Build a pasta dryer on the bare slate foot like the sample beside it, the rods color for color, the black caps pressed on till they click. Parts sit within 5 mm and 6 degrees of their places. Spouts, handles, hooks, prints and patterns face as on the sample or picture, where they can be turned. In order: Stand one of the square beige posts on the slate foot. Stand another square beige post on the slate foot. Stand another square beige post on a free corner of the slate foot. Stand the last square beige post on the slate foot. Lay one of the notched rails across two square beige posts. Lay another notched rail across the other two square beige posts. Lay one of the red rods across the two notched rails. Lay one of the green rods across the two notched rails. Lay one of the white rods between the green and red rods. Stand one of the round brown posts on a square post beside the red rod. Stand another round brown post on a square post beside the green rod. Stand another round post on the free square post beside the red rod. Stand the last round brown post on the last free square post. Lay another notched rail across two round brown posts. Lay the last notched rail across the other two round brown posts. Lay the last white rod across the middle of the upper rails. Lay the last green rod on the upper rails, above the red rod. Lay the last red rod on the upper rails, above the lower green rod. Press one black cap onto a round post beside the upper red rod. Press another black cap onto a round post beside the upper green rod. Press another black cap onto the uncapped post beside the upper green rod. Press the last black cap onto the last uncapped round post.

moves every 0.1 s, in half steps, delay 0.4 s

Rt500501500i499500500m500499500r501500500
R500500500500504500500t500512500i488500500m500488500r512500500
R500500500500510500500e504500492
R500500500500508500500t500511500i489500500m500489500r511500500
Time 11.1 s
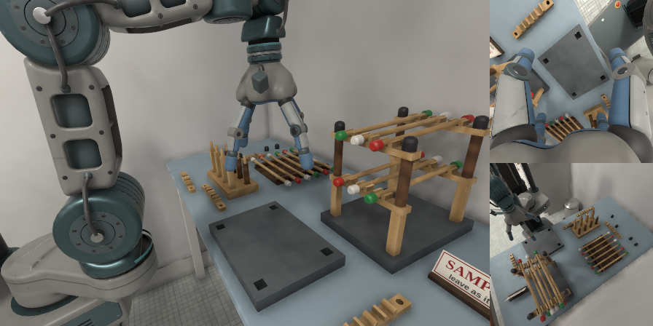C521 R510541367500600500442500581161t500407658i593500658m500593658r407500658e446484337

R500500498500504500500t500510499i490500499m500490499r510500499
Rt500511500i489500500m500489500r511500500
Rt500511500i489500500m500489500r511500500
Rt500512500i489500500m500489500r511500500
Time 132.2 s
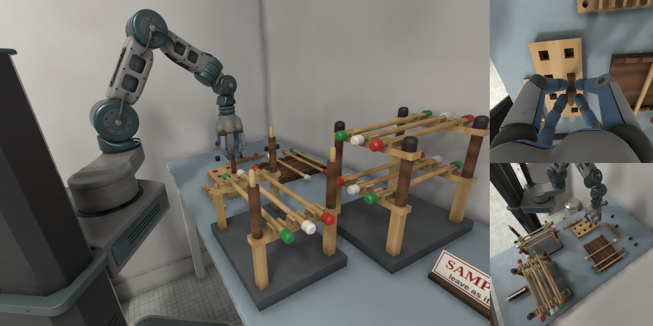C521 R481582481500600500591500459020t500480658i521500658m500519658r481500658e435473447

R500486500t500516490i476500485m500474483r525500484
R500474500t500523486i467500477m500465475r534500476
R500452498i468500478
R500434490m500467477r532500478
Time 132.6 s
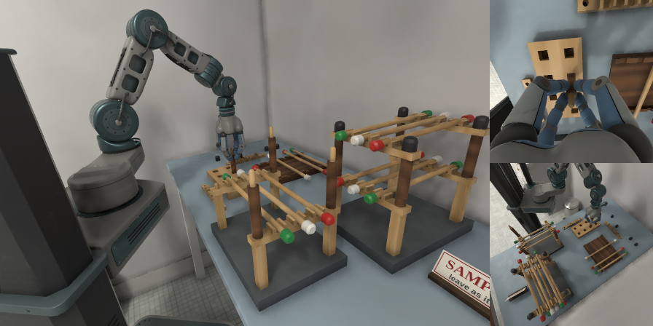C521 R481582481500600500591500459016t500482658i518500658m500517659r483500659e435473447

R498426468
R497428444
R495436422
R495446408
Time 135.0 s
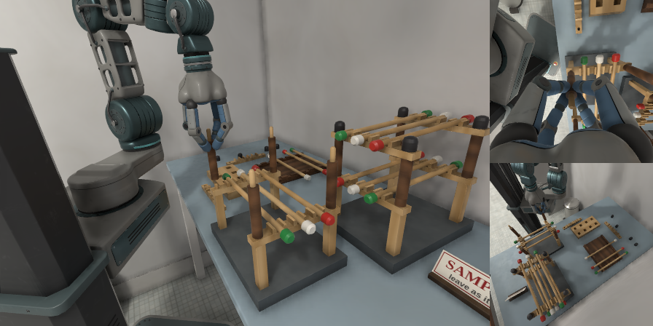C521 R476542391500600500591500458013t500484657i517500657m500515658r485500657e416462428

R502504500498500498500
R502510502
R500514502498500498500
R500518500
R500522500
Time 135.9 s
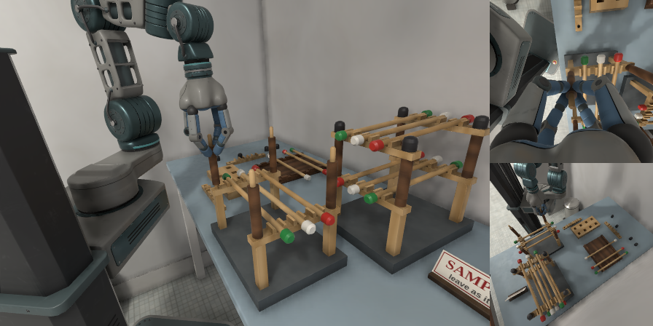C521 R477546391501600499591498458013t500484657i517500657m500515658r485500657e416462428

R500514502
hold
hold
R500510502t500511494i483500491m500482490r517500490
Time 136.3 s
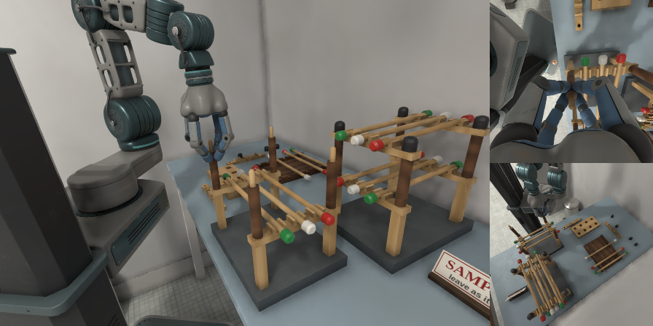C521 R476548391502600498591498458013t500484656i516500657m500515657r485500657e416462427

R500504502t500500501i500500501m500499500r500500501
R500502500502500502500t500498500i502500500m500502500r498500500
R500498500504500504500t500496500i504500500m500504500r496500500
R500490500t500490499i510500499m500512499r488500499
R500476500t500479499i521500499m500524498r477500498
R500458500t500483501i517500500m500519500r482500500
R500442500t500490501i511500500m500511500r489500500
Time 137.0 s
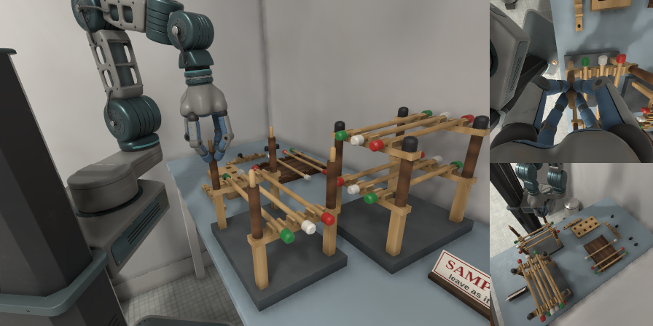C521 R476548391501600499591499458017t500481657i519500658m500517658r482500658e417462427

R500442502
R498450508
R494472520500498500500
R491496534
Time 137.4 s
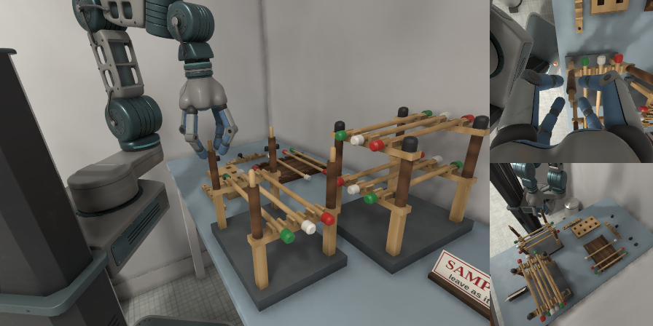C521 R476541392500600500591500459055t500463657i536500657m500537657r464500657e416462428

R487524550500498500500
R485548560500498500500
R483566564500496500500
R481576564
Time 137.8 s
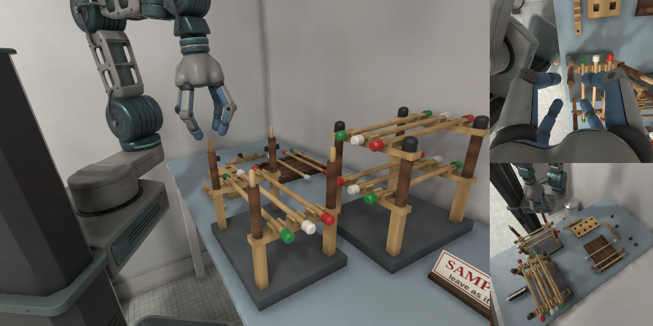C521 R476533395500600500591500459056t500462657i537500657m500538657r463500657e412463430

R483582564502498500500
R483584562502496500500
R483584560
R483582560500498498500
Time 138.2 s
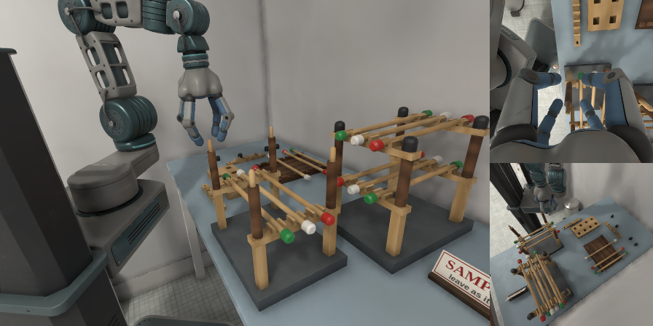C521 R472544407500600499592500461056t500462657i537500657m500538657r463500657e405463429

R485582560500498498500
R485584560502496500500e542504495
R485584560502496500500e552508509
R487580558
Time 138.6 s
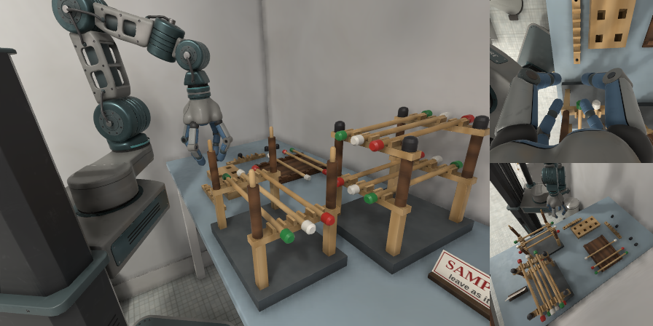C521 R469563421499600500593500463056t500462657i537500657m500538657r463500657e407462427

R481572556502498498500
R489562548
R493552534500498500500
R492540524
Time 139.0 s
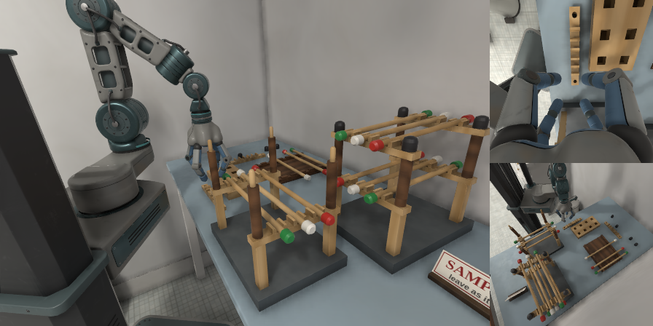C521 R466581434499600499594501465056t500462657i537500657m500538657r463500657e418463428

R496526512502498498500
R502514504
hold
hold
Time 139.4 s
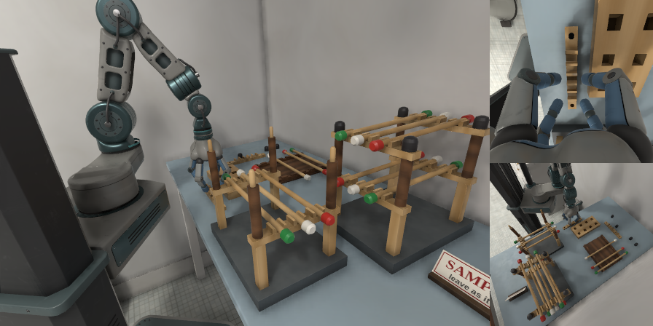C521 R463594443499600499594500466056t500462657i537500657m500538657r463500657e428467433

hold
hold
R500518498t500505500i496500500m500495500r504500500
R500536498e526522508
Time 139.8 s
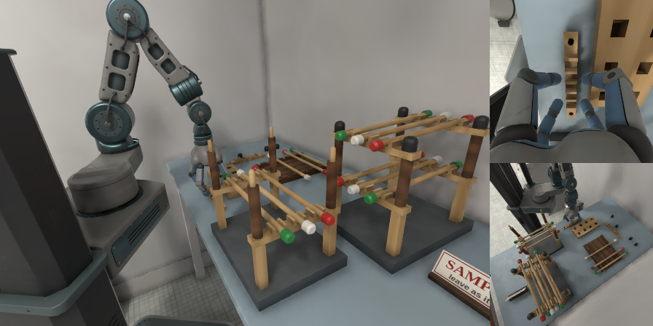C521 R463596444500600500594500467056t500462657i537500657m500538657r463500657e430468434

R500536500t500505500i496500500m500495500r504500500e522524508
R500524500500498500500t500505500i496500500m500495500r504500500e516520506
R500512500t500505500i496500500m500495500r504500500e504510502
R500506500t500505500i496500500m500495500r504500500e496506500
Rt500505500i496500500m500495500r504500500e494504500
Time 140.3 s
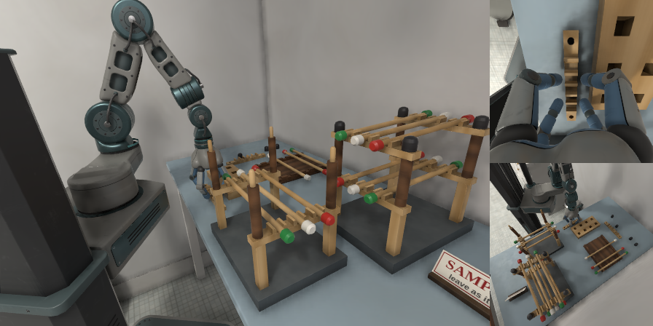C521 R463601444500600500594500467049t500467657i534500657m500534657r466500657e434471435

Rt500500499i496500500m500495500r504500500
R500490500t500499500i501500500m500501500r501500500
R500476500t500509496i488500495m500487494r512500495e472490490
R500450498t500518492i476500488m500475487r524500488e450480483
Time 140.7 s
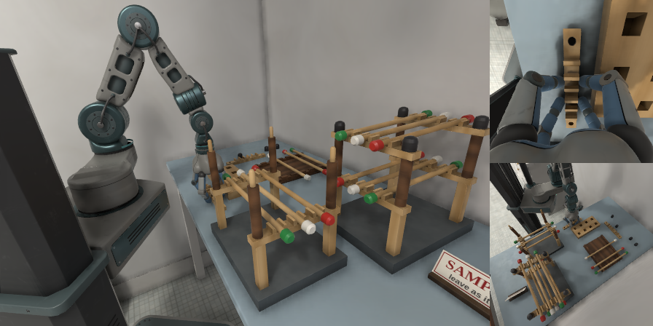C521 R463604444500600500595500467039t500472658i530500657m500529658r470500657e434473435

R500428496t500524488i467500481m500466480r533500481
R504408494500498500500i469500483m500468482r531500483
R508398490500494500500t500521490
R512394482500490500500t500520490r529500484
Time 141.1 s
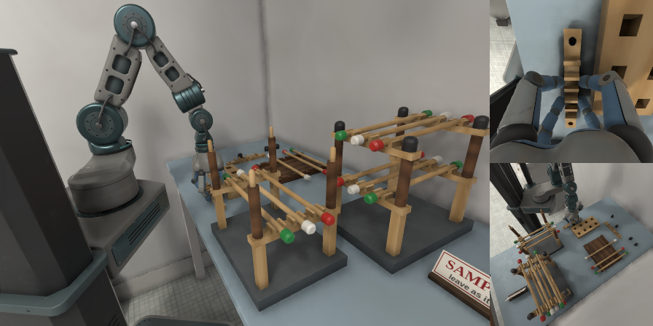C521 R463600444500600500595500467035t500474657i528500657m500527657r472500657e428471433

R516394474498488502500
R523398464498484502500
R529404456500478502500
R535410447500474500500
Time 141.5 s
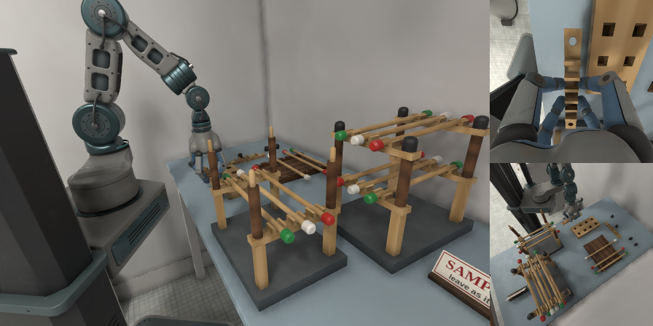C521 R464580442501600501595500470032t500475656i527500656m500526656r474500656e412464428

R541418437498470500500
R545428429498466502500
R547438425500464502500
R551446419500462500500
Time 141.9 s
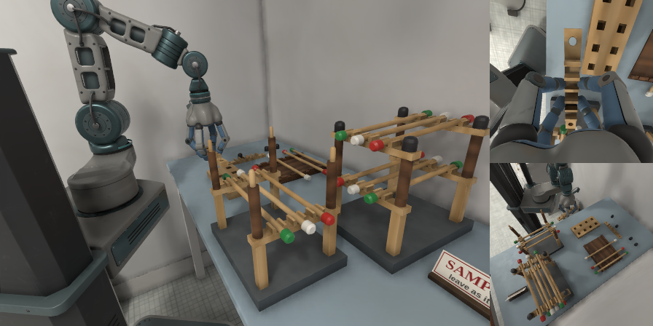C521 R469558434500600501599500484032t500475656i527500656m500526656r474500656e403462425

R553452415498458500500
R555456415498458500500
R555462415498458500500
R553466413500458500500
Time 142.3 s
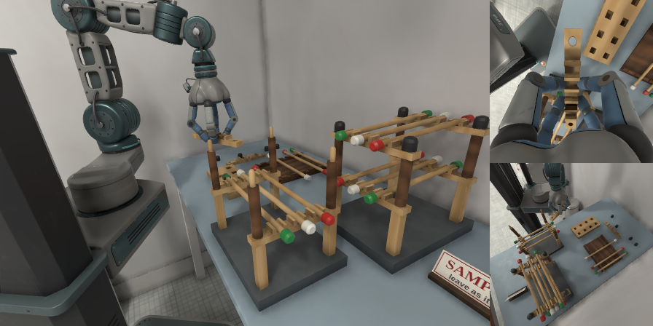C521 R478543419500600501600500509032t500475656i527500656m500526656r474500656e409462426

R553470411500458500500
R555474411498456500500
R555478411498456500500
R555480411500456500500
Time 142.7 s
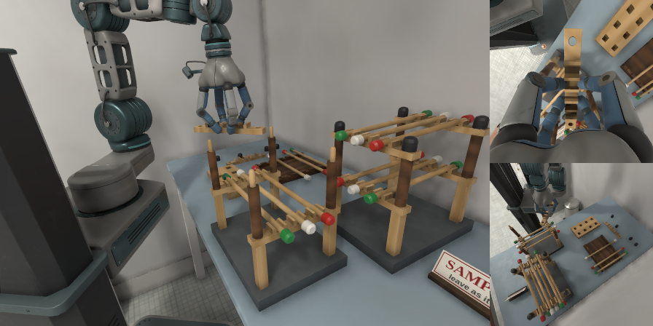C521 R490534400500600500592500540032t500475656i527500656m500526656r474500656e424463423

R557484409500456498500
R557490409500456498500
R553496413498458498500
R549506419498460498500e567520449
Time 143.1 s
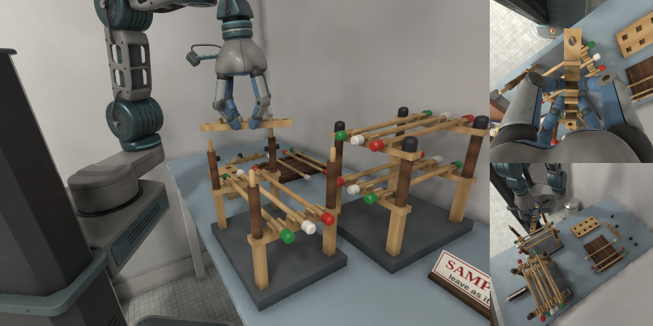C521 R501528380499600500574500567032t500475656i527500656m500526656r474500656e441465414

R543516431498466500500e557520455
R531528450500476500500e539516467
R518532470500486498500e520510480
R508526488498492498500e506504494
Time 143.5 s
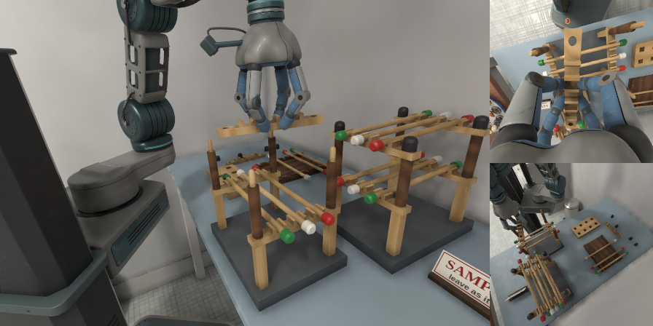C521 R513526361500600500549500587032t500475656i527500656m500526656r474500656e457469402

R502516496e500502504
Re498500504
hold
Rt500519491m501468481
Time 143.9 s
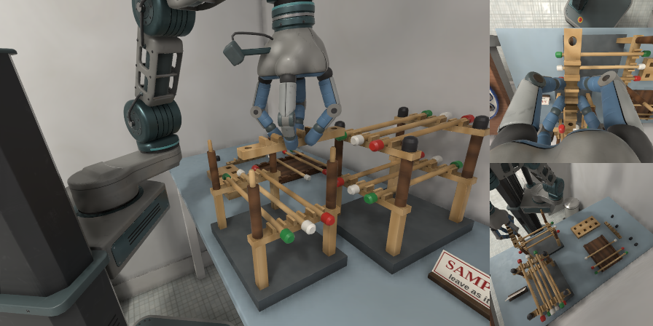C521 R519532351500600500534500594032t500475656i527500656m500526656r474500656e463472396

hold
hold
R498504500
R496510500500498500500
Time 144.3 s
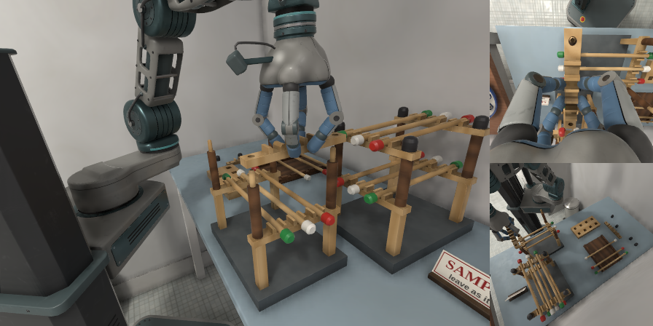C521 R520533351500600500533500594032t500475656i527500656m500526656r474500656e463472396

R498516500
R500520500500498500500
R500526500
R500530500
R498530500
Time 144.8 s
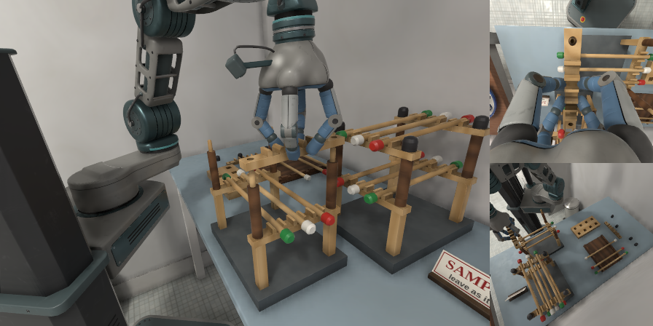C521 R519535351500600500532500595032t500475656i527500656m500526656r474500656e463472396

R498524500
R500512500
hold
hold
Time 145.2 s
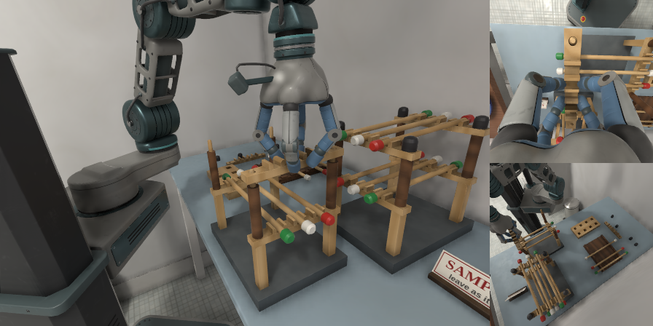C521 R519542351500600500532500595032t500475656i527500656m500526656r474500656e463473396

Rt500510496i484500493m501483492r516500493
Rt500501500i499500500m500501500r499500500
Rt500498500i502500500m500502500r498500500
Rt500496500i504500500m500504500r496500500
Rt500491500i508500500m500509500r492500500
Rt500489500i510500500m500510500r490500500
Rt500491501i508500501r492500501
Rt500496501i503500501m500503501r496500501
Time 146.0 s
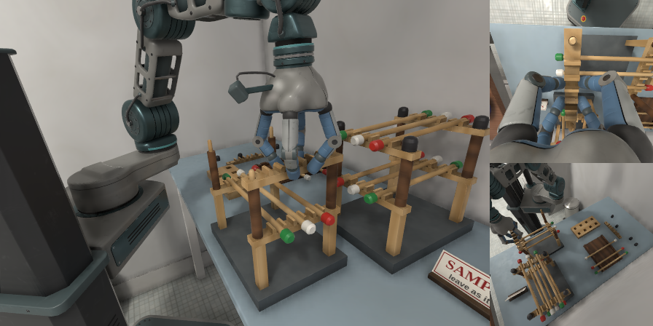C521 R519543351500600500532500595037t500472656i530500656m500529657r471500656e463473396

R500494500r499500501
R500482500
R500468502t500501500
R498454502
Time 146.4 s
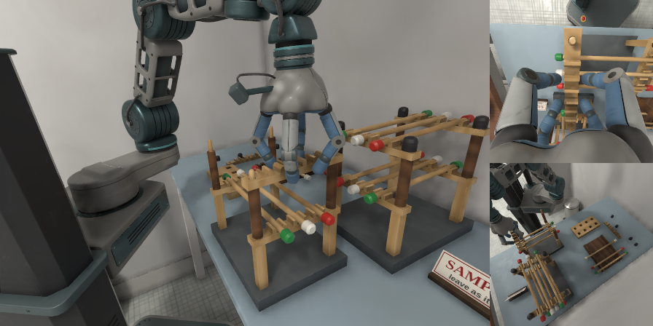C521 R519543351500600500532500595057t500462657i538500657m500538657r462500657e463473396

R492452514
R479462536
R467474562
R457488581
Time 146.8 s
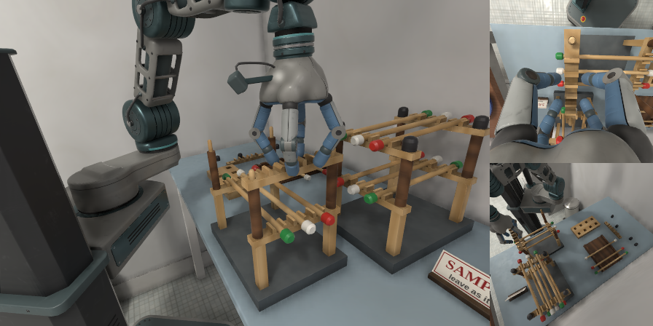C521 R519537351500600500532500595056t500463657i538500657m500537658r462500657e462472397

R453502591
R453510595
R457516597
R459522597
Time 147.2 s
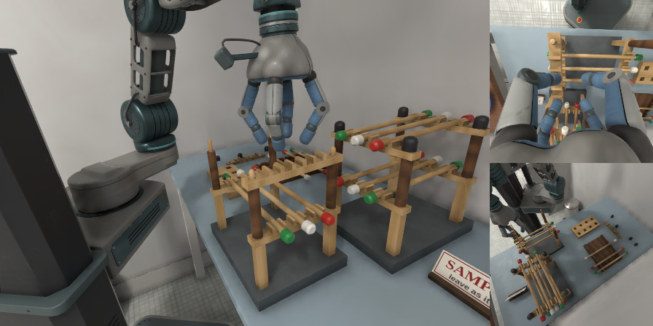C521 R513531363500600500532500595056t500463657i538500657m500537658r462500657e453468405

R461526597
R463528597
R467530598502502500500
R469530600
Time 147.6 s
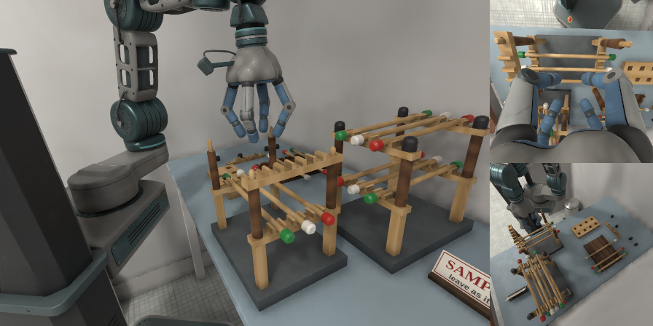C521 R503535384500600500532500595056t500463657i538500657m500537658r462500657e438464417

R471532600
R475534600
R477534598
R479536598
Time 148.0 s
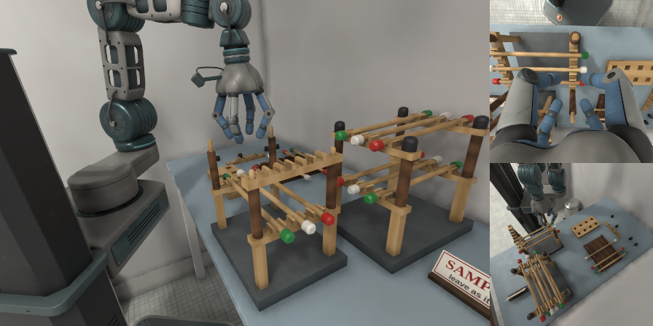C521 R495541406501600500533500594056t500463657i538500657m500537658r462500657e426463423

R481536600
R485538600
R487538600500500500500
R489538600
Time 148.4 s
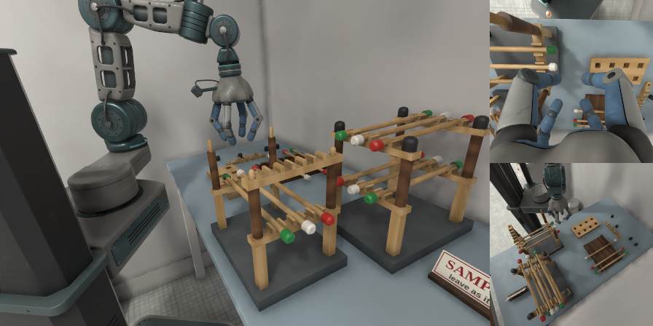C521 R490549427500600500533500594056t500463657i538500657m500537658r462500657e421463426

R490538602502500500500
R494538602
R497538600502500500500
R499538600
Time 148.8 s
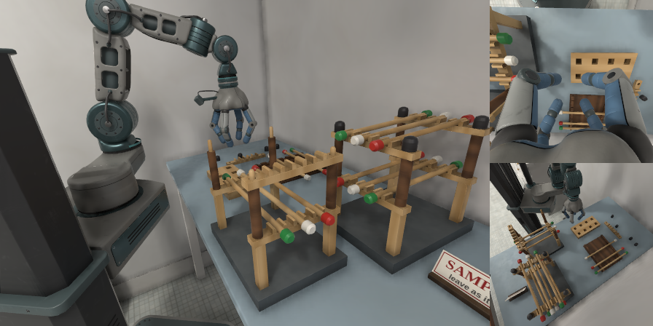C521 R487557449500600499533501594056t500463657i538500657m500537658r462500657e423465431

R503540600e529534550
R505540600
R506540600
R510540600
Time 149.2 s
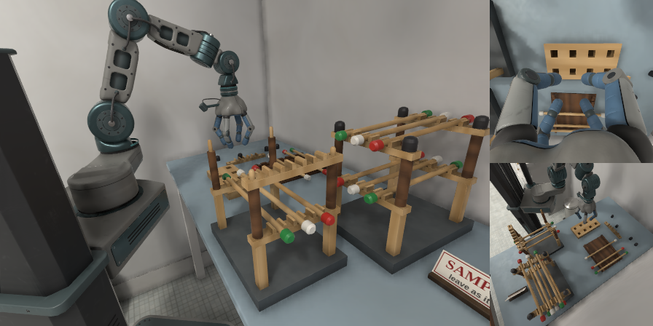C521 R486566471500600499533501594056t500463657i538500657m500537658r462500657e429469440

R515540598
R515540598
R517542598502502498500
R521544596
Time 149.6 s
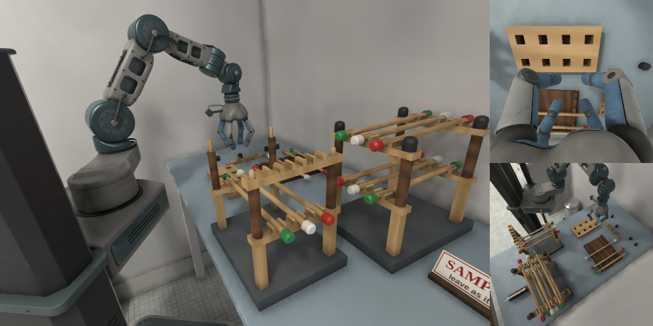C521 R487574493500600499533501594056t500463657i538500657m500537658r462500657e437478453

R521544588
R519546574
R515546556
R513542536
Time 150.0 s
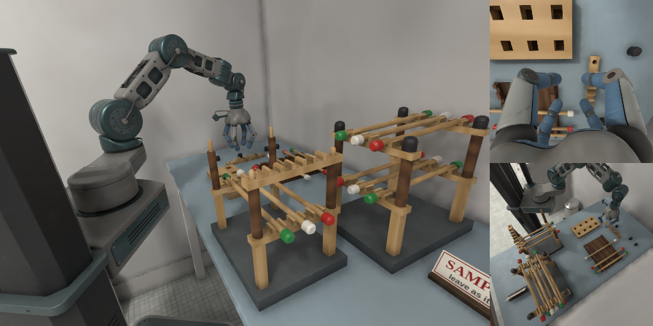C521 R490584515500600499534501594056t500463657i538500657m500537658r462500657e445490466

R510532518
R506520504502500500500
R502510500
hold
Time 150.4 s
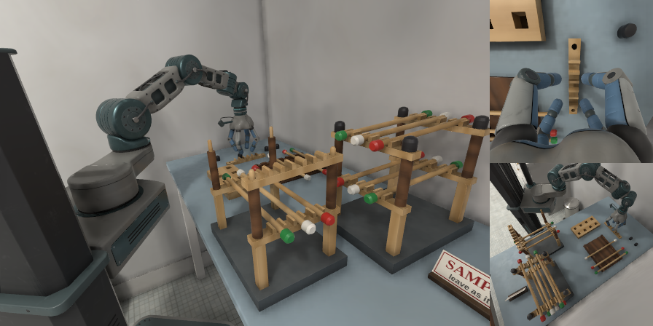C521 R493594528500600499534501594056t500463657i538500657m500537658r462500657e451503475

hold
hold
hold
R502518500t500505500i495500500m500494500r505500500
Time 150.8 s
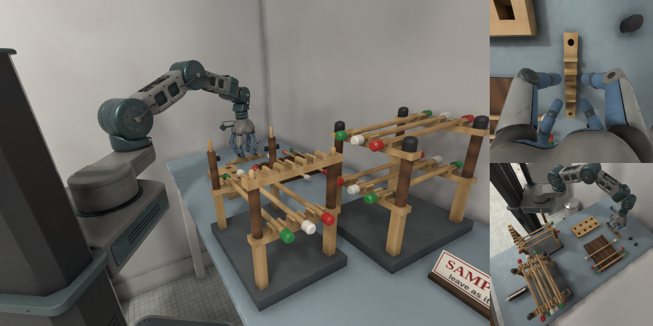C521 R493597528500600500534500594056t500463657i538500657m500537658r462500657e452505475

R504534500
R504536500t500505500i495500500m500494500r505500500
R502526498t500505500i495500500m500494500r505500500
R500512498t500505500i495500500m500494500r505500500
R500506500t500505500i495500500m500494500r505500500
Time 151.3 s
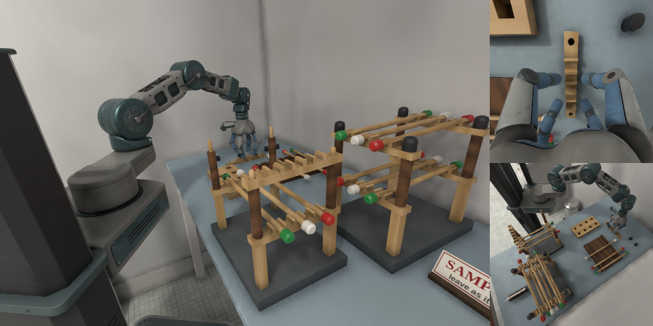C521 R493599528500600500534500594051t500465657i536500657m500535658r464500657e453507476

R500502500t500505500i495500500m500497500r505500500
R500500500t500499500i498500500m500500499r500500499
R500490498t500508497i488500495m500486494r513500495
R500476494t500516492i475500488m500473487r525500488
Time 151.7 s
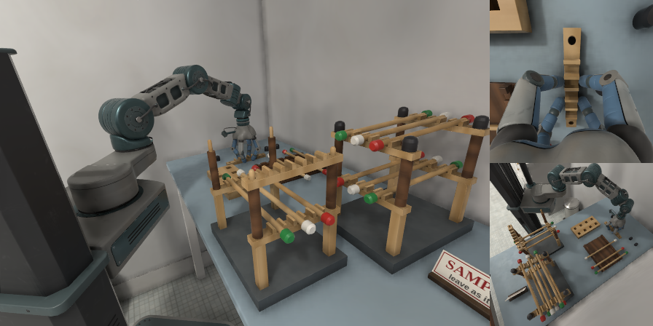C521 R494604528500600500534500594039t500471657i530500657m500529658r470500657e453509476

R500458476t500523488i467500481m500465480r534500482e484468482
R501446454r532500482
R499440428
R501440412t500520490
